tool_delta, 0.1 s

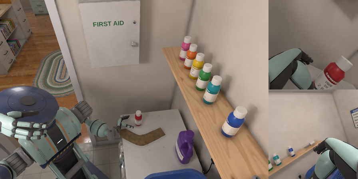R -336 517 380, 74 48 47, 63 -25 -74, 96, tips 15 -12 123, 21 106 124, 4 106 125, -13 107 122. L -39 1238 894, 89 35 31, 33 -1 -94, 96, tips 15 12 123, 21 -104 125, 4 -106 126, -13 -107 121. Camera 2161, 0 70 72, 100 0 0

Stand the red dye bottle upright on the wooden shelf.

R500500500500500500500 L497497514500500500497t500493502i500502501m500503499r500503500
